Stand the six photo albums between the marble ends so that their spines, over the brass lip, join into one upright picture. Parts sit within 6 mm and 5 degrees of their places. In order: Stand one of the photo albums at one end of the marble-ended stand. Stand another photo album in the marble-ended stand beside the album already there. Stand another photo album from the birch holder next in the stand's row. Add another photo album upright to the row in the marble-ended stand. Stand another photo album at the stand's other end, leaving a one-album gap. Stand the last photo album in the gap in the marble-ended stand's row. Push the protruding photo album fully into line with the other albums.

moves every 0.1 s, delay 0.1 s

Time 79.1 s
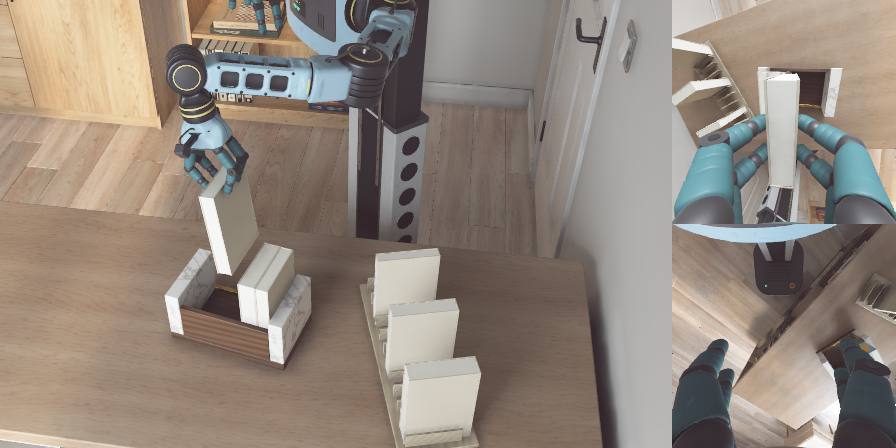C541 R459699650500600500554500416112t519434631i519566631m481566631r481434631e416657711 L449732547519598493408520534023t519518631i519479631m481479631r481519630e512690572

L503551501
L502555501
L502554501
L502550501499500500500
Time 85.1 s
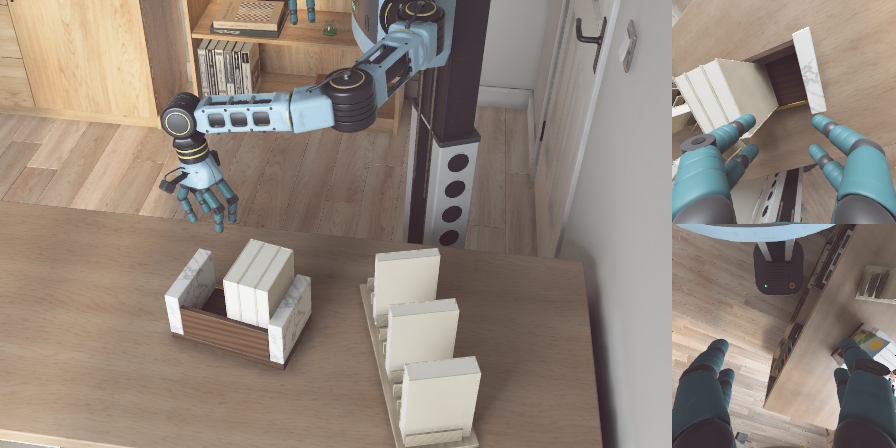C541 R480699661500600500525500403112t519434631i519566631m481566631r481434631e458658733 L439764564516598486425521562058t519537631i519463631m481463631r481536631e506701570

hold
hold
hold
hold
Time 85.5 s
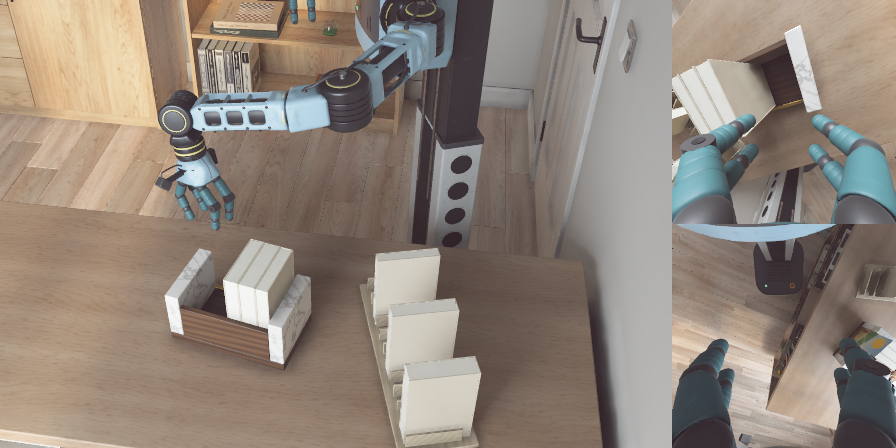C541 R480699662500600500523500403112t519434631i519566631m481566631r481434631e460658734 L438764566516598486426522563058t519537631i519463631m481463631r481536631e506701570

L512498494500502500500
L520499487500504500500
L532500477500506500500
L541500469500507500500
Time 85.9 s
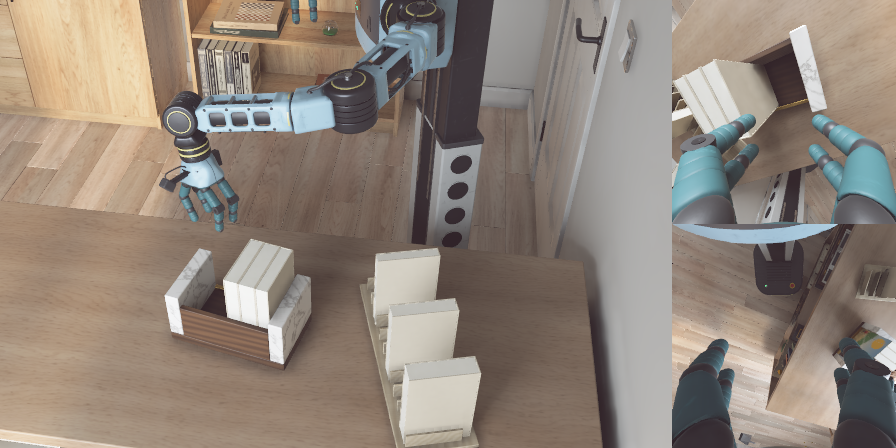C541 R481699661500600500523500403112t519434631i519566631m481566631r481434631e460658734 L442764562516598486427521565058t519537631i519463631m481463631r481536631e512700567

L548500463500509500500
L552499461500510500500
L553499461501510500500
L553499461501510500500
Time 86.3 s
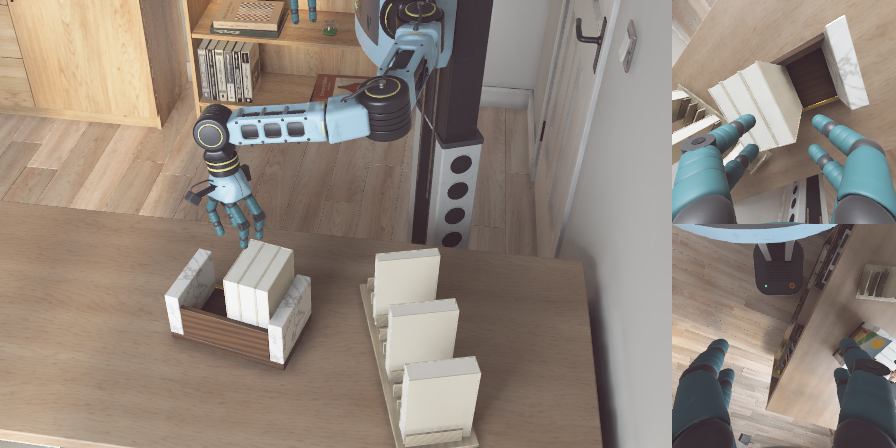C541 R481699661500600500523500403112t519434631i519566631m481566631r481434631e460658734 L459764549513598484435521573058t519537631i519463631m481463631r481536631e530700560

L552500461500510500500
L552500461500509499500
L552500461500509499500
L553499460500510499500
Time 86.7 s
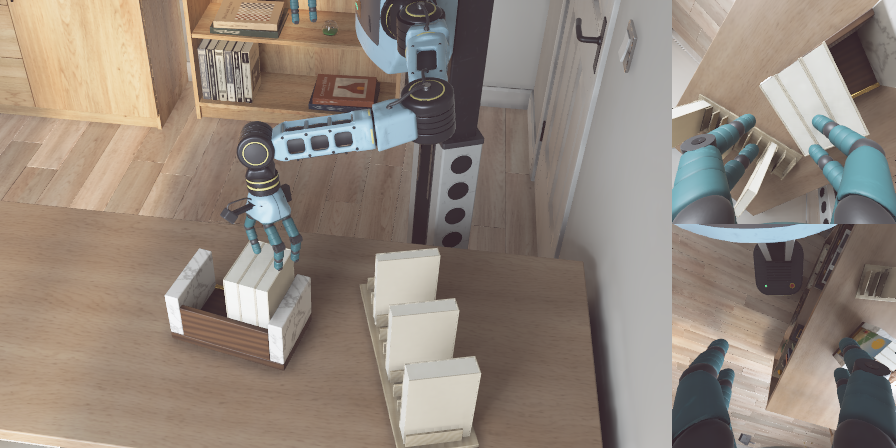C541 R481699662500600500523500403112t519434631i519566631m481566631r481434631e460658734 L474764537511598483443520580058t519537631i519463631m481463631r481536631e543699559

L553499460500510500500
L553499460500510500500
L553499461500510500500
L552499461500510500500
